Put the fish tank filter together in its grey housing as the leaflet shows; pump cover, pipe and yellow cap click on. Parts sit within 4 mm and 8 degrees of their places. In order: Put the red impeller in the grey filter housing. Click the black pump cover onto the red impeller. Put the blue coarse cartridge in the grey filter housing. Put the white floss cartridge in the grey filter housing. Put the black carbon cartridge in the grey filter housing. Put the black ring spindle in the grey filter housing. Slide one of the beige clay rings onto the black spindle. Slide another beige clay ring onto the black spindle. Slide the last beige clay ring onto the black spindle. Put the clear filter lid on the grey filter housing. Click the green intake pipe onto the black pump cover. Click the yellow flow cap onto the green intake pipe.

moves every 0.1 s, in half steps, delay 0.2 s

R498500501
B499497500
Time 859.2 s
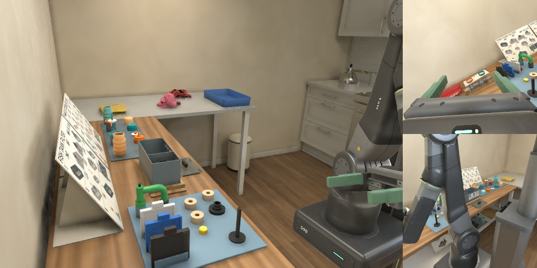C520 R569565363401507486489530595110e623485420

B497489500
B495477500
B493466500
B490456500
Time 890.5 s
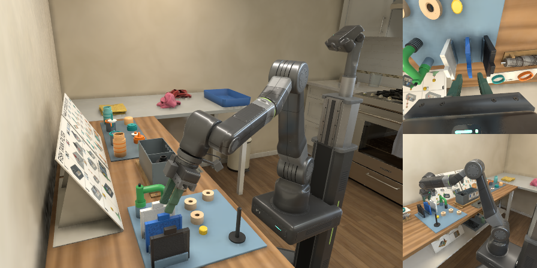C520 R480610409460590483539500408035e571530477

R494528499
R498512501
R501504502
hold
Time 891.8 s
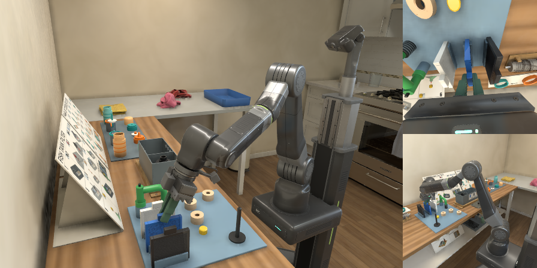C520 R478617409460590483539500408011e569532474

R501482502
R502460503
R502430506
R499406510
R497396521
R495398535
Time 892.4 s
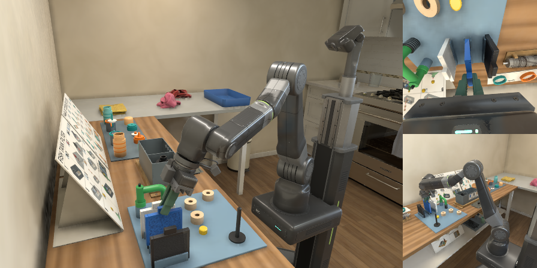C520 R478609409460590483539500408011e570530476

R494408555
R490420572
R489436587
R487452595499500503500
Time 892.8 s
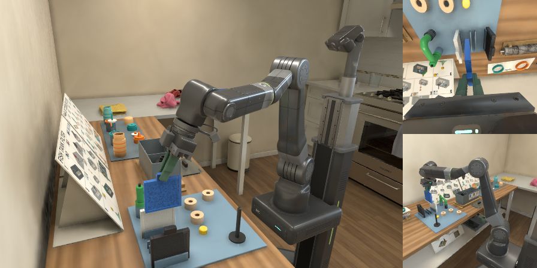C520 R478590415460590483539499408011e574527483

R485468604
R486480608499502503500
R486490608499502503500
R486498608499500503500
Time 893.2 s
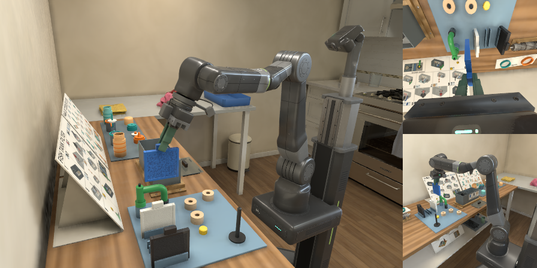C520 R474577437459589482539499408011e578523493

R483504608499500503500
R486508608499500503500
R485510607
R486508608499502503500
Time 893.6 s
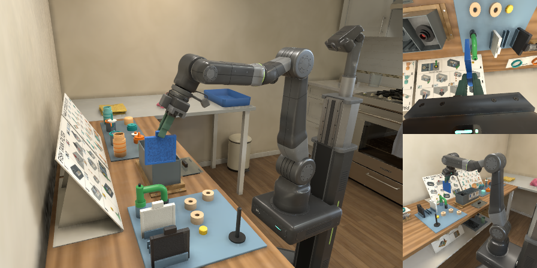C520 R470576461457588481539499408011e583521502

R485510607
R486510605
R485510607499500503500
R485512604
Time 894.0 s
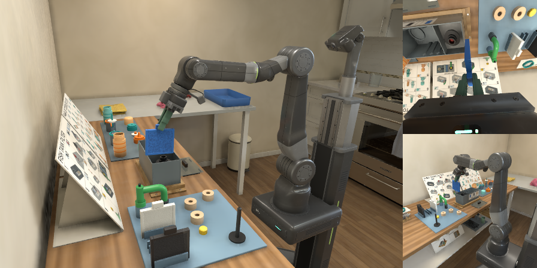C520 R467578481455587480538499408011e585520508

R490516586
R492520563501500502500
R496516537
R500512514
